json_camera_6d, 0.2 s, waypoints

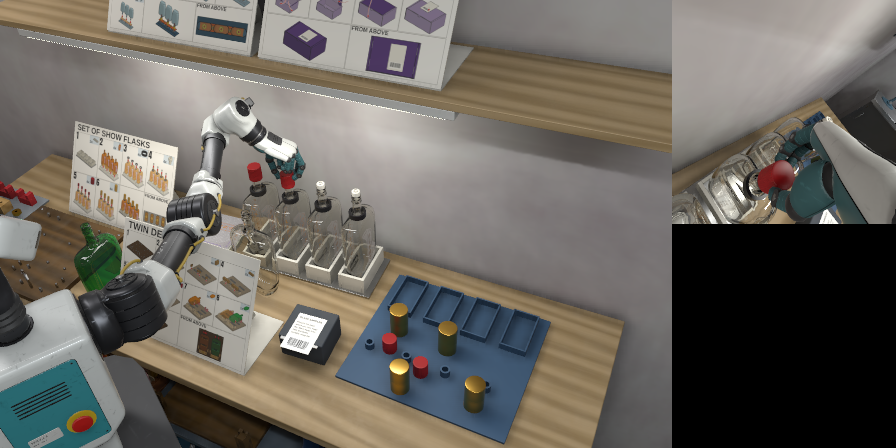R -131 -132 1751, 8 76 65, 100 -4 -8, 27, tips 14 25 124, 24 67 125, 5 68 125, -10 43 56, -22 42 51. Base. Camera 1328, -8 -76 -65
{"arm": {"position": [-0.131, -0.132, 1.751], "rotation": [0.036, -0.653, 0.756, 0.996, -0.036, -0.079], "gripper": 0.027, "thumb": [0.014, 0.025, 0.124], "index": [0.024, 0.067, 0.125], "middle": [0.005, 0.068, 0.125], "ring": [-0.010, 0.043, 0.056], "little": [-0.022, 0.042, 0.051]}, "base": [0.000, 0.000, 0.000]}

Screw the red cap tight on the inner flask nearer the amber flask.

{"arm": {"position": [-0.131, -0.130, 1.752], "rotation": [0.044, -0.650, 0.759, 0.996, -0.035, -0.087], "gripper": 0.012, "thumb": [0.018, 0.052, 0.115], "index": [0.022, 0.055, 0.121], "middle": [0.005, 0.055, 0.120], "ring": [-0.010, 0.044, 0.055], "little": [-0.022, 0.042, 0.051]}, "base": [0.000, 0.000, 0.000]}
